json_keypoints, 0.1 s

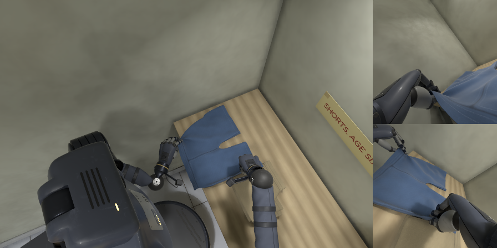R 503 -14 867, -1 -4 -100, 43 90 -4, 0, tips 14 41 125, 22 50 126, 2 48 126, -13 47 121, -28 49 109. L 363 275 830, 73 39 -55, -41 -39 -82, 0, tips 15 -39 125, 21 -52 126, 2 -47 125, -12 -47 122, -27 -49 110. Base. Camera 204 -183 1916, 19 42 -89, 82 -56 -9
{"right": {"points": [504.6, -9.2, 986.6, 498.9, -22.8, 867.1, 507.5, -4.8, 866.3], "thumb": [14.1, 40.6, 124.8], "index": [21.9, 50.1, 125.6], "middle": [2.0, 47.9, 125.9], "ring": [-13.0, 46.8, 121.1], "little": [-28.0, 48.7, 109.3]}, "left": {"points": [274.8, 227.3, 896.6, 358.8, 270.6, 821.9, 367.0, 278.5, 838.3], "thumb": [15.3, -39.0, 124.9], "index": [21.2, -51.8, 126.1], "middle": [2.3, -46.8, 125.1], "ring": [-12.5, -46.8, 121.8], "little": [-27.1, -48.9, 109.5]}, "base": [0.0, 0.0, 0.000]}

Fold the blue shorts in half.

{"right": {"points": [498.0, -30.6, 985.6, 497.6, -32.0, 865.2, 506.4, -14.1, 866.6], "thumb": [19.7, 77.5, 105.3], "index": [18.5, 29.8, 116.1], "middle": [5.6, 37.2, 119.8], "ring": [-13.0, 46.7, 121.1], "little": [-27.9, 48.7, 109.3]}, "left": {"points": [274.7, 227.2, 896.6, 358.6, 270.6, 822.0, 366.8, 278.5, 838.5], "thumb": [20.0, -75.8, 105.5], "index": [18.8, -28.6, 115.0], "middle": [5.4, -37.5, 119.7], "ring": [-12.5, -47.6, 121.9], "little": [-27.1, -49.3, 109.5]}}
